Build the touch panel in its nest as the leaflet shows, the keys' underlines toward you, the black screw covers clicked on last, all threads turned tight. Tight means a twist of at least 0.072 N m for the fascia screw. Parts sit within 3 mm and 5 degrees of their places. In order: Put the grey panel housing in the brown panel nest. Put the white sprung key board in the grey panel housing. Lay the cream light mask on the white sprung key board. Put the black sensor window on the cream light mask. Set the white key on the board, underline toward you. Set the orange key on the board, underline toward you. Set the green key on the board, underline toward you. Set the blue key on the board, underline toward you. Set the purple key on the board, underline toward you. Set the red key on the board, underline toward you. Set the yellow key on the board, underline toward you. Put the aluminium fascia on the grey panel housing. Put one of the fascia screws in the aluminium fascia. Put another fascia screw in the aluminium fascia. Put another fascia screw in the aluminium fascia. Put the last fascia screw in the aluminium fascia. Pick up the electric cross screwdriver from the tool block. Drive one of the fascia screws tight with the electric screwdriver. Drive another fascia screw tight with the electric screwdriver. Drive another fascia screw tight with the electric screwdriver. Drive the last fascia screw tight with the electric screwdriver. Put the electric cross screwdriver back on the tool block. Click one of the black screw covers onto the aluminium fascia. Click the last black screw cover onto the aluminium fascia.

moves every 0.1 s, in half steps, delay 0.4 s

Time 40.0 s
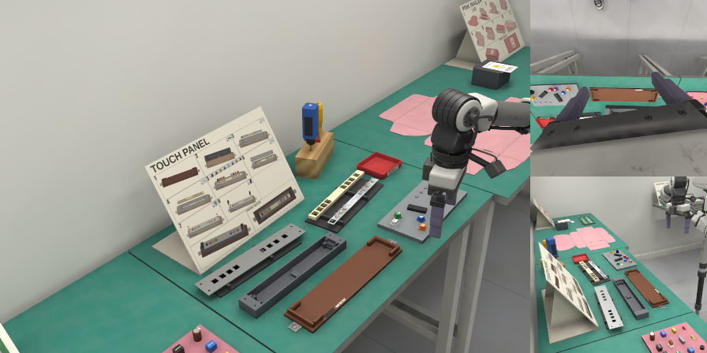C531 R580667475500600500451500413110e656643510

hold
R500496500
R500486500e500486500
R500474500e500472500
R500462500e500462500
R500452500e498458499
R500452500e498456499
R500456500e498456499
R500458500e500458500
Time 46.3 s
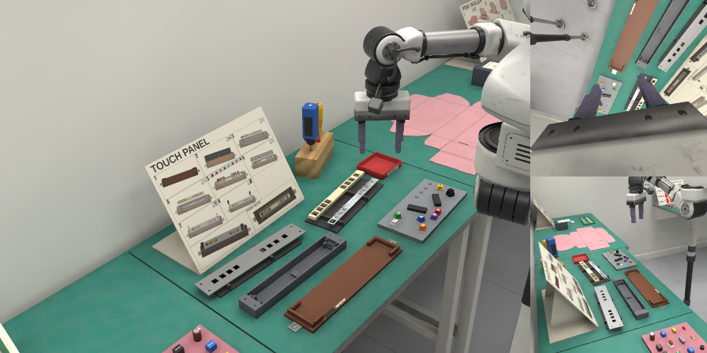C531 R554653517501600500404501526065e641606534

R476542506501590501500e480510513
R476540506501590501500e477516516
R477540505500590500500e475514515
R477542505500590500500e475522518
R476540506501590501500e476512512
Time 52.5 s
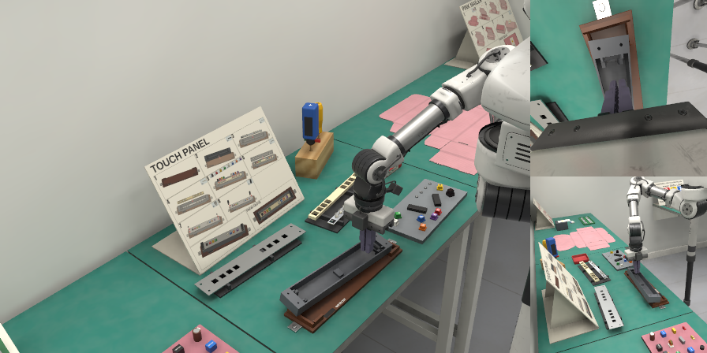C531 R551720518499600500573501431000e627619545

R490488493511510517540e528524495
R492498494509508516540e523522498
R494504497509506513540e513524499
R497504497507504507533e510524502
R499502499503502503500
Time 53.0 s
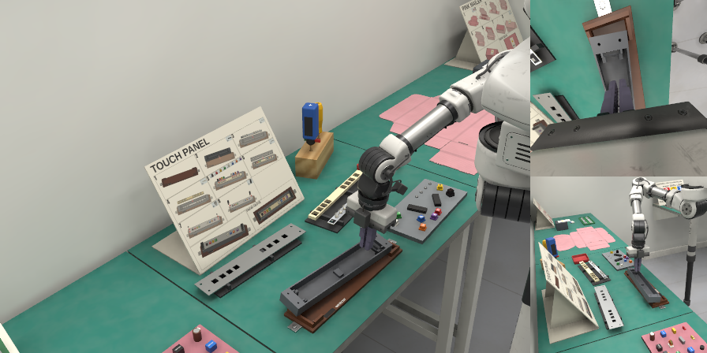C531 R549716517489599507568512428019e633623544

hold
hold
R497512503e503534503
R496526504501502501500e504558504
R496530504e503558503
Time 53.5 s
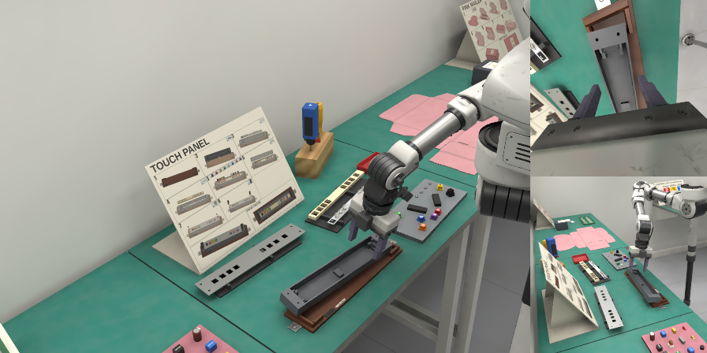C531 R548716517483598512565520427067e635627544

R496526504503500500500e504546504
R497518503503500500500e501538501
R499512501e506532500
hold
hold
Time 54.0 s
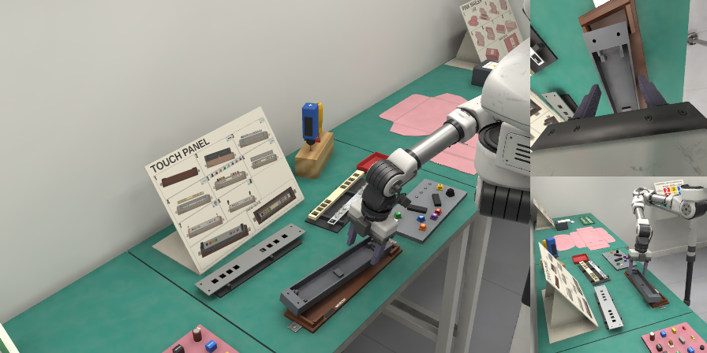C531 R547722518483598513564521426067e636639545

hold
R500500500500500500460
R500500500500500500460
R500500500500500500460
hold
R500500500500500500460
R500500500500500500490
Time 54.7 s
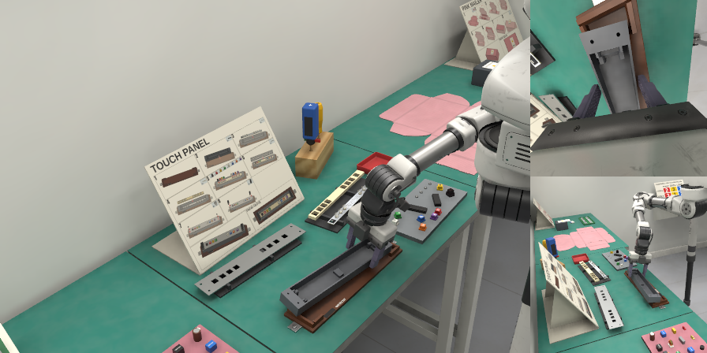C531 R547724518483597514564522426067e637643545

R500498500500500500490
R500490500500500500490e507504499
R500482500499498499500e507512496
R504484499492494491500e503516497
R508490500485490481500e491500505
R513492502482490478500
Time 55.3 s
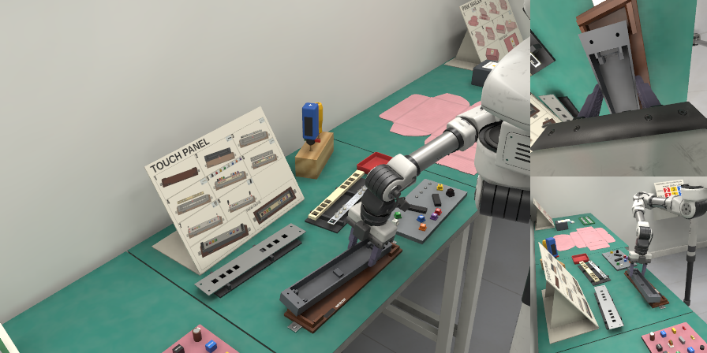C531 R547723518483598514564522426055e637643545

R511492503485492481500
R510494505492494488500
R506496503496498496500
R504498502
R501500501499500499500
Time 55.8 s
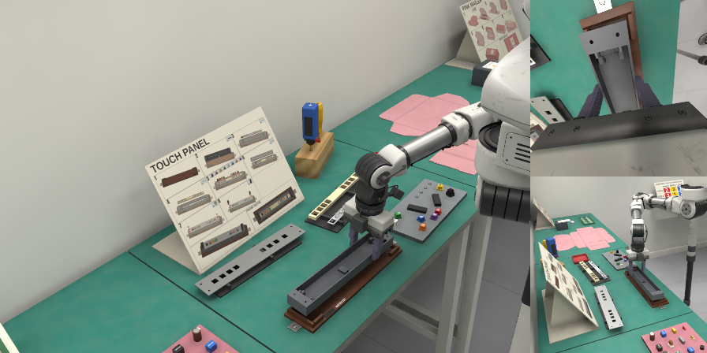C531 R550720518497600502572503430055e635642546

hold
hold
R501508499500500503500
R503518497
R502518496
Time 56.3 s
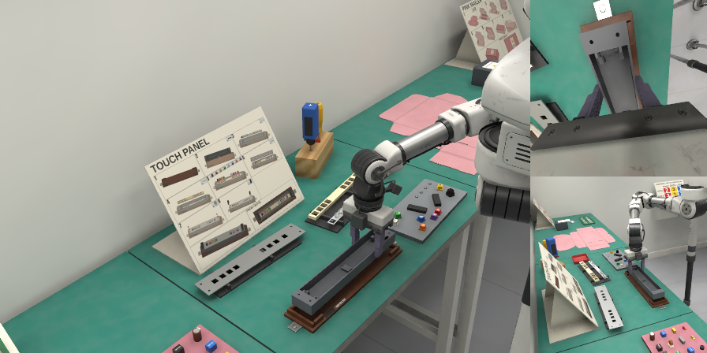C531 R551720519501600500573500431055e634642546

R499514499499500501500
R500514500
R500514500
R500512500
R500512500
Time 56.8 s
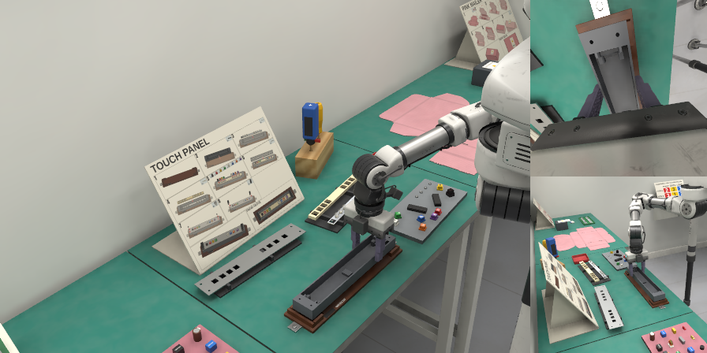C531 R551723518499600500573501431055e635644546

R500510500
hold
hold
R500498500
R500486500
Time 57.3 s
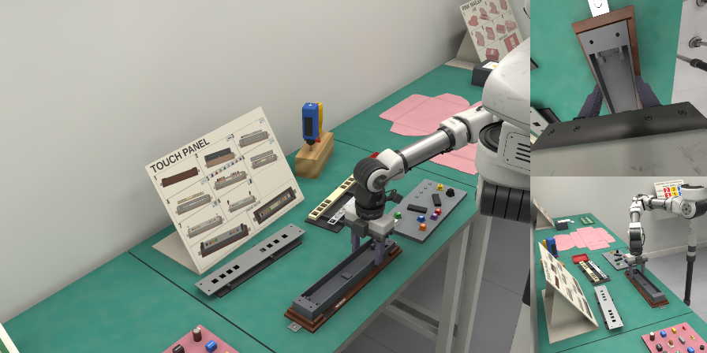C531 R551725518498600499572501431055e635646545

R500478500
R501478499
R500486500
hold
hold
hold
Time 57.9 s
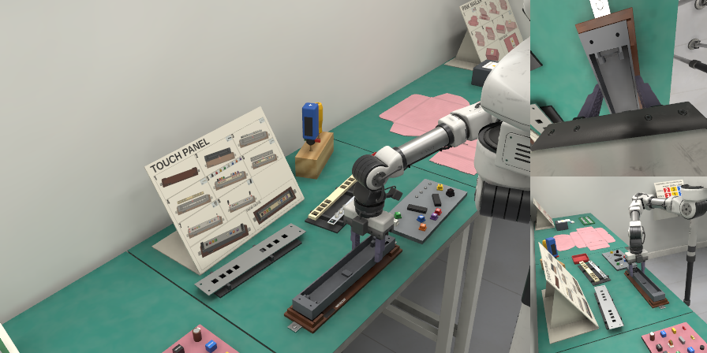C531 R551722518499600500573501431055e635643546

hold
R499502499
R499504499
R500506500
R500510500
R500512500
R500514500
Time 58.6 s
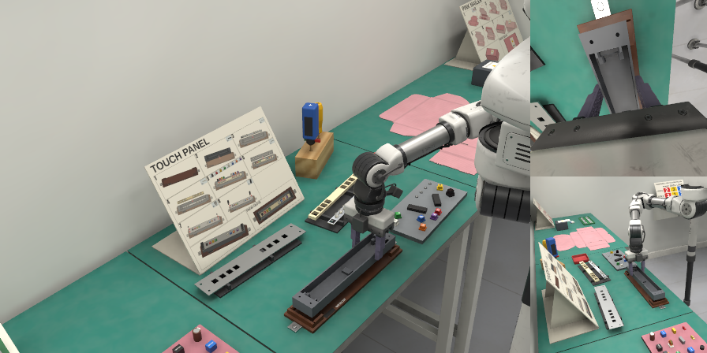C531 R551722518499600500573501431055e635643546

R500514500
R500512500
R500508500
hold
hold
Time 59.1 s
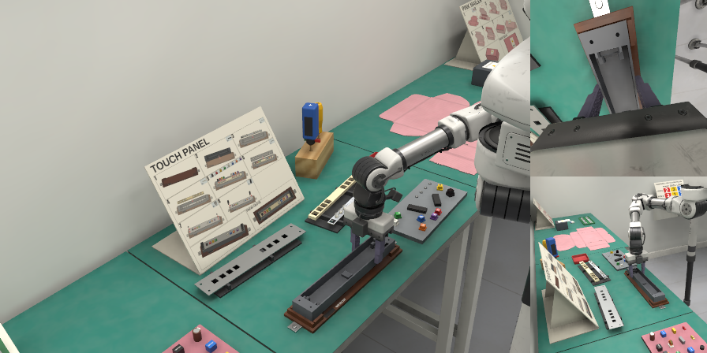C531 R551725518499600499573501431055e635645545

R500496500
R500484500
R499476499500500497500
R500478500
R500488500
hold
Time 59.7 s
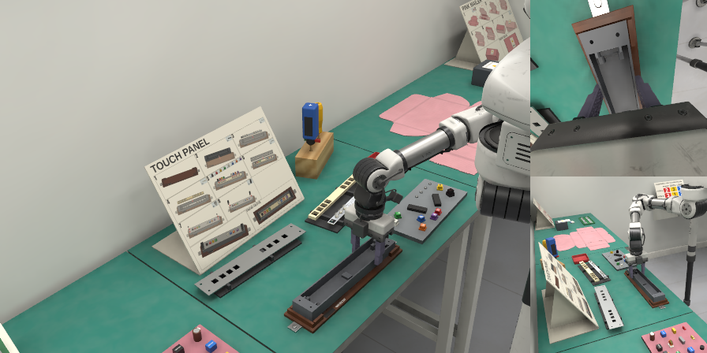C531 R551725518499600499572501431055e635645546

hold
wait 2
R500502500500500500500
R501504501501500499500
R501508501
R500510500501500499500
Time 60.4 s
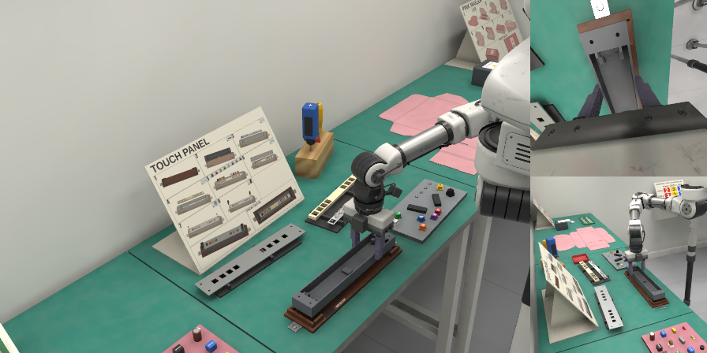C531 R551721518500600500572500431055e634643546

R499512499
R499512499500500503500
R500512500
R500512500497500503500
R500508500
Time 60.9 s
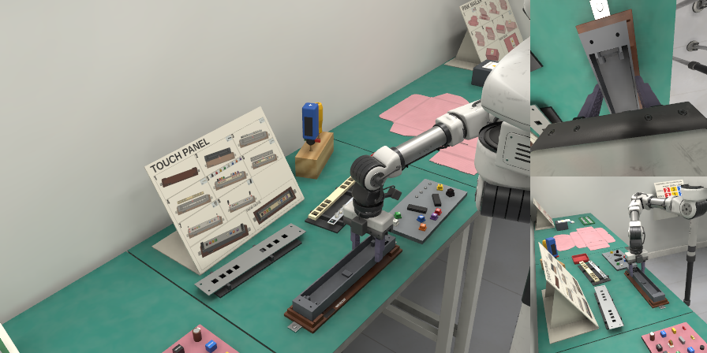C531 R551723518502600501572500431055e633643546

hold
hold
R500504500500500500510
R500504500500500500509
hold
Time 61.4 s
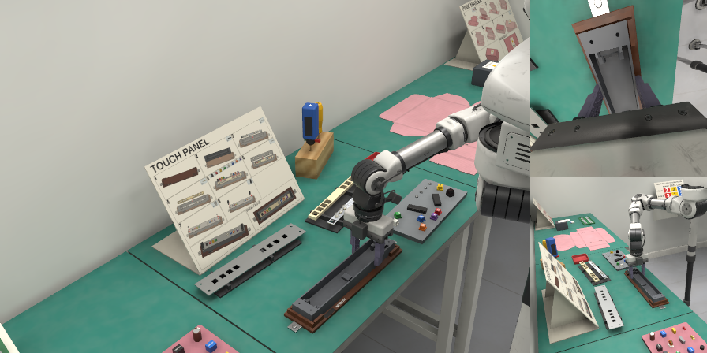C531 R551726518500600501572501431055e633645546

hold
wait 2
R500490500
R500472500
R500462511
R499464531
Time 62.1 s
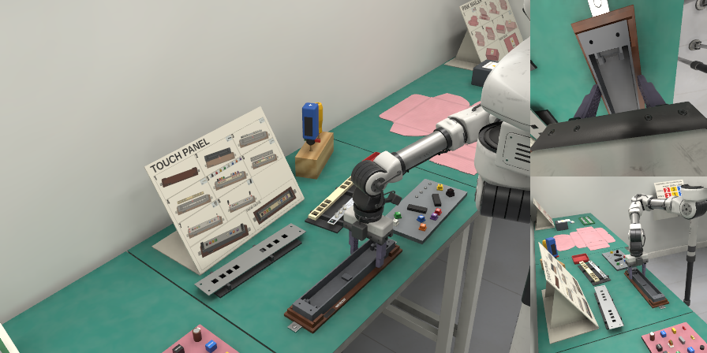C531 R551726518500600501572500431064e633645546

R498472562499498499500
R497478593500494500500
R496482616499492501500
R494486626499490501500
R496488630500490500500
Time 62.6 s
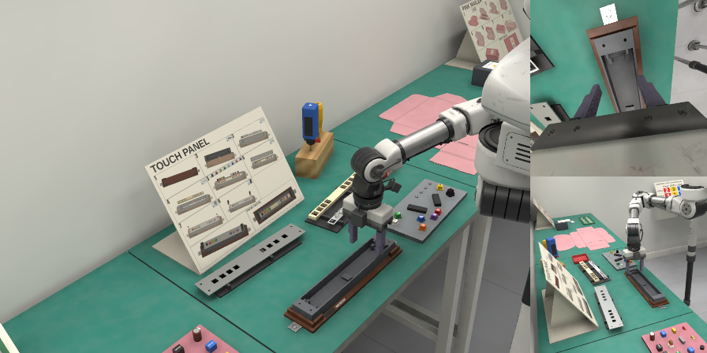C531 R551718525501600501573500432064e636640545

R496490630503490500500
R496490619501492501500
R497492599500494500500
R497494576503496500500
R497496552503498500500
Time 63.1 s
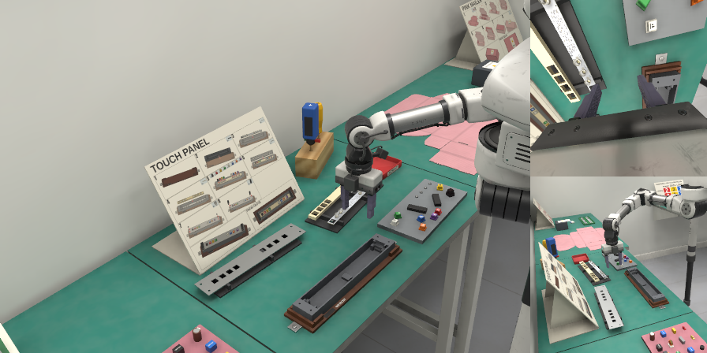C531 R550714559500600500579500438064e637638545

R498498530
hold
hold
hold
R499510501500500500466
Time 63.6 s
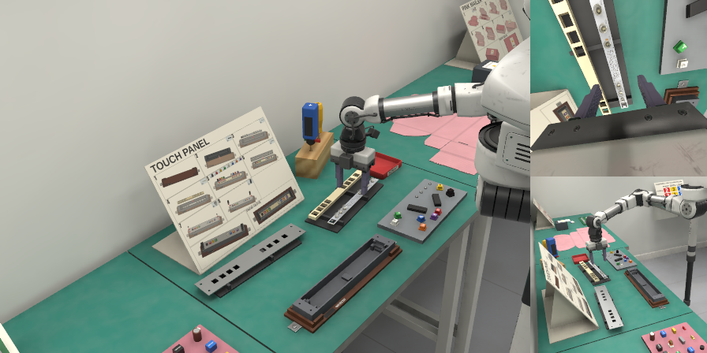C531 R549713578500600500581500441064e632638546

R498518504
R499522501
R500524500
R500524500
R499524501
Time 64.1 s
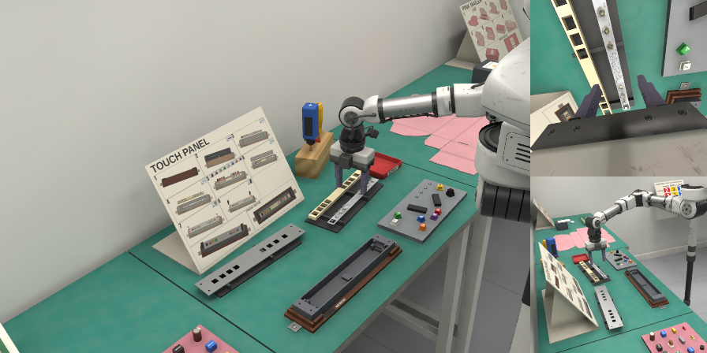C531 R549715578500600500581500441063e632639547

R499522501
R500522500
R500524500
R500522500
R500518500e501518499
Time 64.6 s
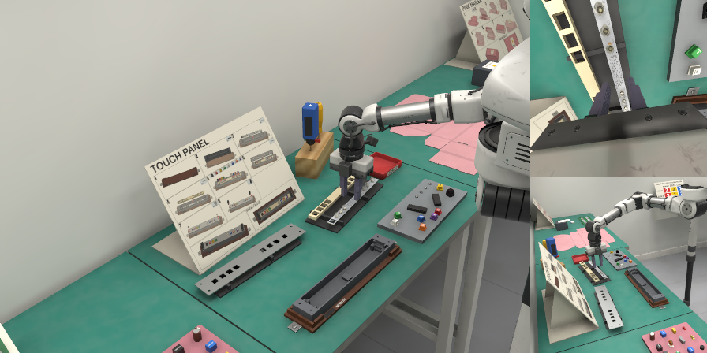C531 R549721579500600500581500441030e631642547

R500512500
R500506500
hold
R500500500
hold
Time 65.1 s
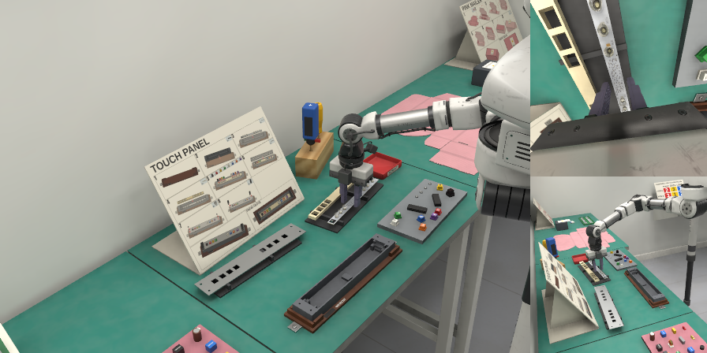C531 R549726578500600500581500441030e631646547

R500500500500500500470
hold
hold
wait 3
R500496500
R500482500
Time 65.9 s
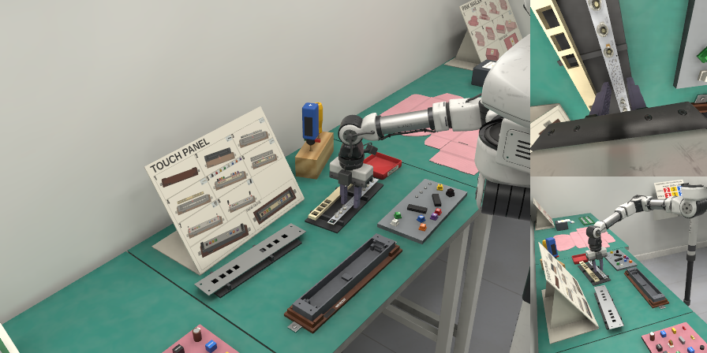C531 R549726578500600500581500441022e631646547

R499466493
R490460454500502500500
R482464410
R474470382500504500500
R472476370500506500500
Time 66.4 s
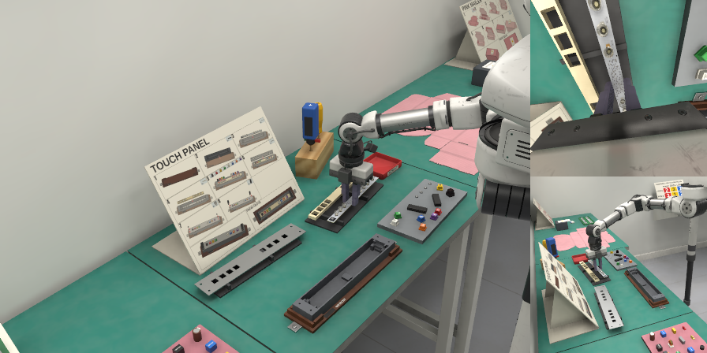C531 R549723578500600500581500441019e631644547

R471482366499508499500
R471484366499508499500
R471486366499506501500e457506510
R471490366499506501500
R472498370497508500500
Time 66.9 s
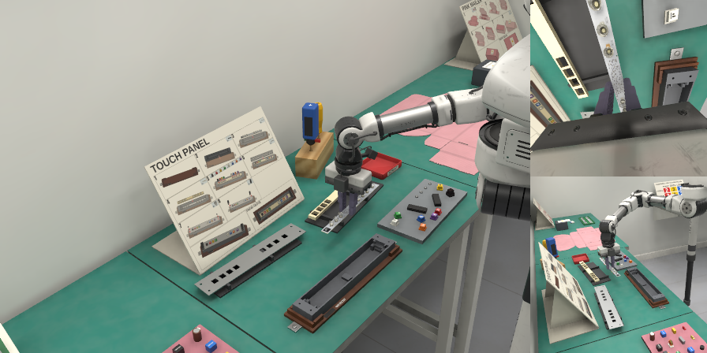C531 R542715547500600501578501437019e630639547

R473504380499506499500
R478518400500504500500
R484528427
R490528457e469560499
R495526477e493582496
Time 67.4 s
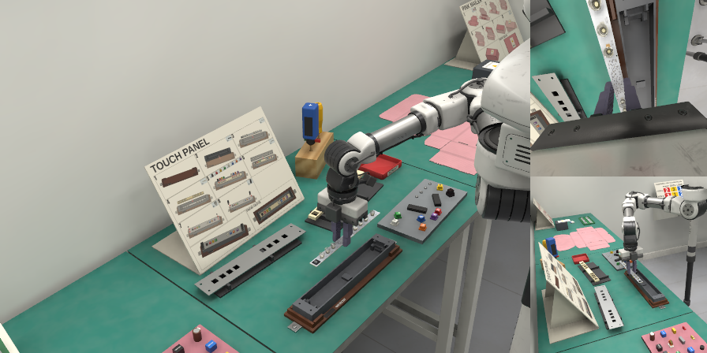C531 R534713512500600501573501432019e614640551

R499520490e500554494
R500514497e500524497
R500506500500500500500
hold
hold
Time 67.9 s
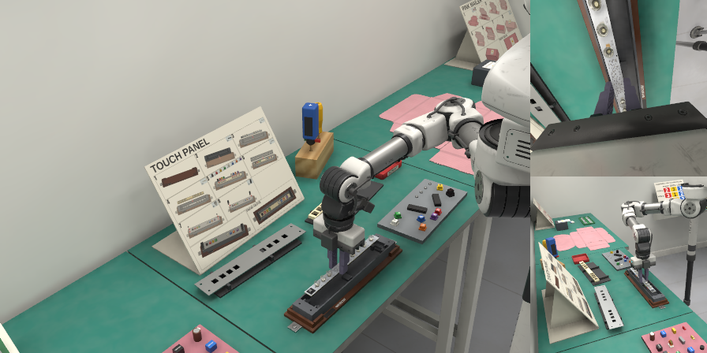C531 R531720501499600501573501431019e606653550

hold
R504504496e504520496
R507508490e511538495
R507514490e507534493
R506516495
R503516497
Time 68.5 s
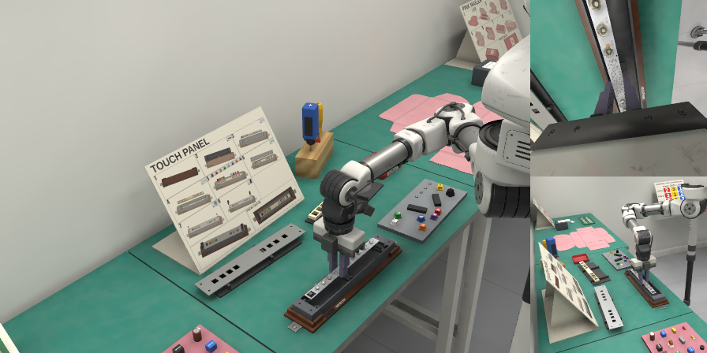C531 R531721501499600501573501431019e607656550

R500514500
R500516500
R500516500
hold
R500502500
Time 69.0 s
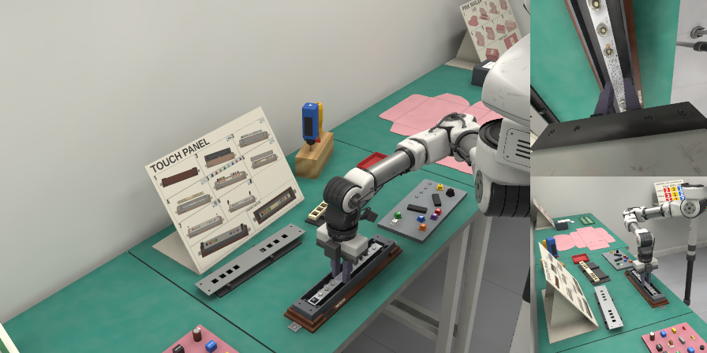C531 R533725499499600501573501431019e608661549

hold
hold
R500502500500500500510
R500502500500500500507
hold
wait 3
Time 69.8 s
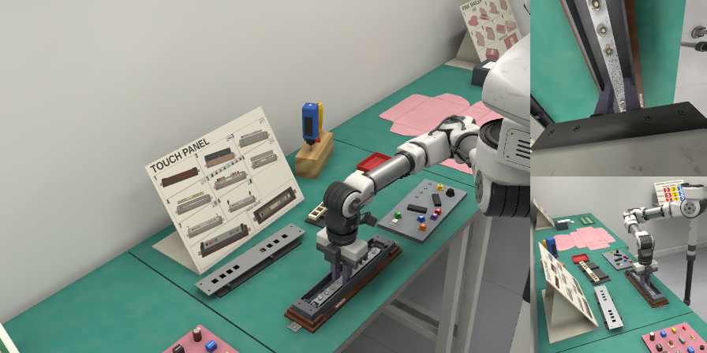C531 R533727499499600501573501431019e608662549

R500488500
R500470500
R501460510
R503462530e521484502
R504470560
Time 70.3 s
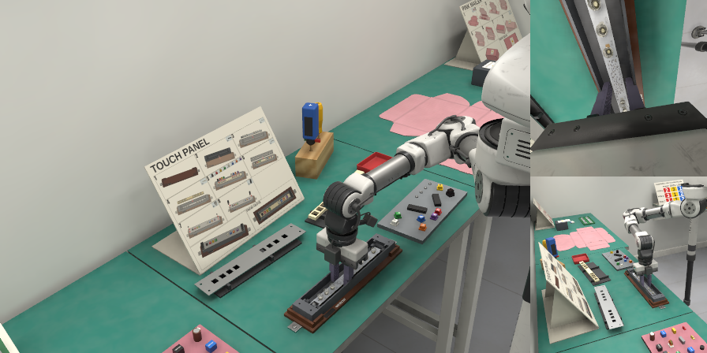C531 R533727499499600501573501431026e608661549

R507480592500498500500
R510486616500496500500
R510490628500494500500
R511494632500492500500
R511496632500492500500
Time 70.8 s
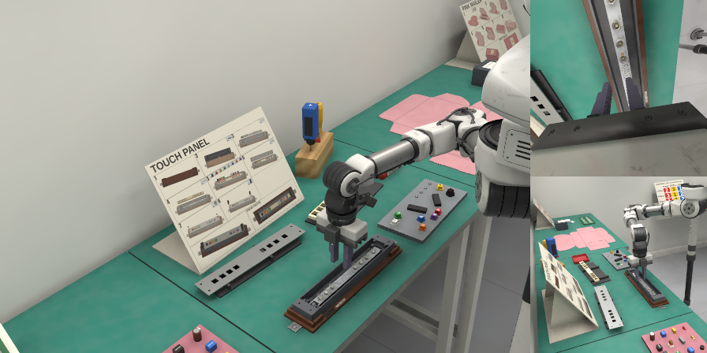C531 R534718512499600501573501432026e616656549

R511496632500494500500
R510496633500494500500
R511496632501494499500
R511496632503494500500e491498503
R510496622503494500500
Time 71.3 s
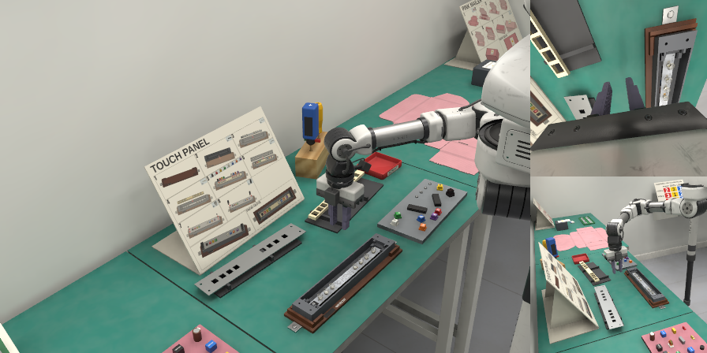C531 R537716544500600500577500436026e627651548

R508496605
R506496579
R502498552
R500500530
hold
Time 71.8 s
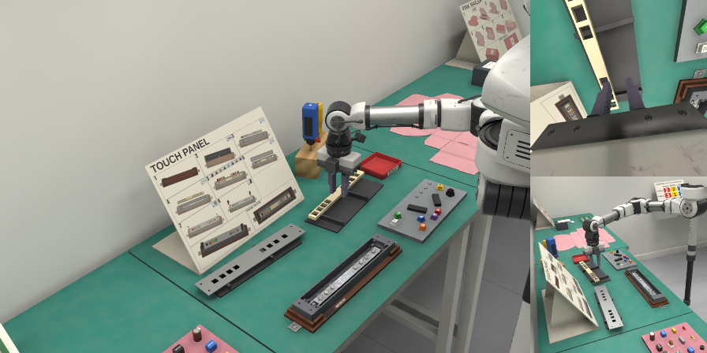C531 R541715581500600499580500441026e624649549

hold
hold
R500500500
R499506501500500500507
R497518506
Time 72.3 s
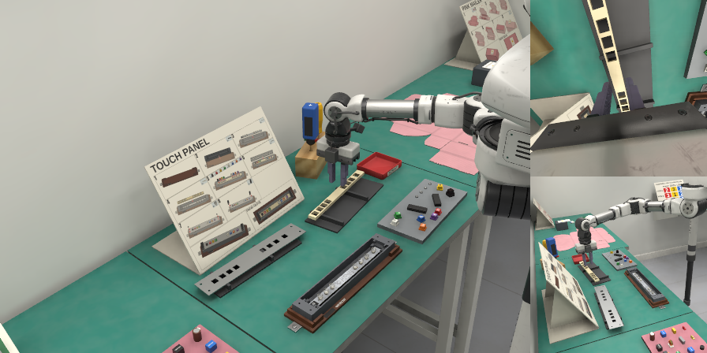C531 R541714589500600500580500441026e622649549

R497526506
R498530504503500500500
R499530501
R500530500500500500500
R500526500
R499520501
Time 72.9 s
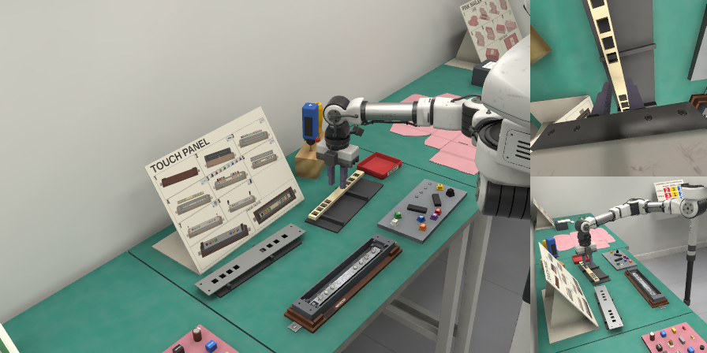C531 R541718589500600500580500441031e621650549

R500512500
hold
hold
hold
R500500500500500500467
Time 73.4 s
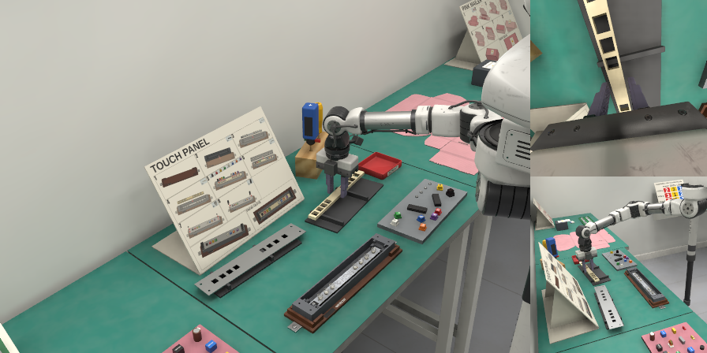C531 R541725590500600501580500441033e620654549

hold
hold
hold
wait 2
R500490500
R500472500
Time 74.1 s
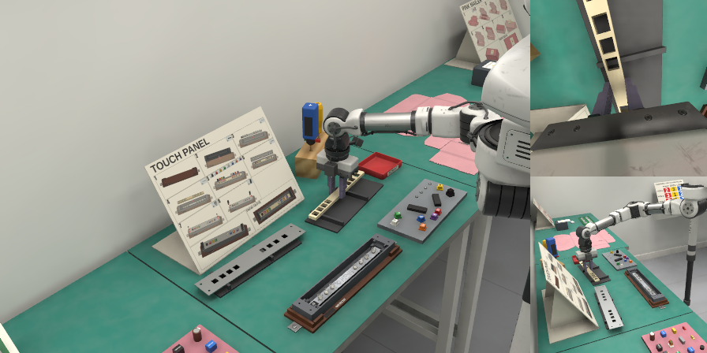C531 R541726590500600501580500441023e620654549

R498462483
R496460452
R496468419500502500500
R497480394500504500500
R496490378497506500500e529504492
R496496373497506500500e521510494
